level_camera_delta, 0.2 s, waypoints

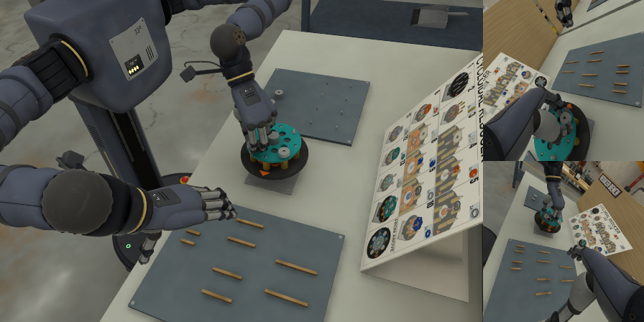R -141 515 330, 0 100 0, 78 0 63, 96, tips 15 -26 115, 21 119 115, 4 121 117, -12 121 113, -28 117 92. L -32 591 603, 1 100 1, -44 0 90, 17, tips 15 -30 124, 23 -62 125, 6 -62 125, -9 -40 58, -21 -39 53. Base. Camera 707, -7 73 68, 100 9 0

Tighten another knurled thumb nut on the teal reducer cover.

R500500500t500500500m500500500l500500500 L500500500500546501485t500489497i499504499m500506498r500499499l500499499 B500500500
